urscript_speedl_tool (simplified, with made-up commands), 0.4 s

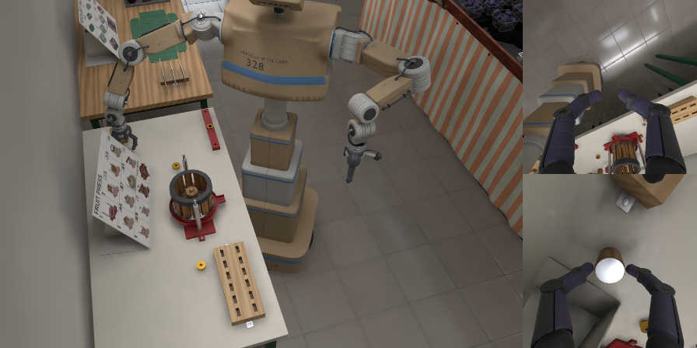R -581 1488 1362, 0 100 0, 69 0 73, 48, tips 0 -33 146, 0 32 146. L 325 1225 1013, 0 100 0, -23 0 -97, 24, tips 0 20 146, 0 -20 147. Base. Camera 1537, 1 77 64, 100 -1 0

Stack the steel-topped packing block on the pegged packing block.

right: speedl(in_tool([0.001, 0.000, 0.015, -0.01, 0.00, 0.02]), a=5)
right: rq_move(198)
right: set_thumb([0.000, 0.013, -0.001])
right: set_index([0.000, -0.005, 0.001])
left: speedl(in_tool([0.000, 0.000, 0.000, 0.00, 0.00, 0.00]), a=5)
left: rq_move(207)
left: set_thumb([0.000, 0.000, 0.000])
left: set_index([0.000, 0.000, 0.000])
set_base([0.000, 0.000, 0.000])
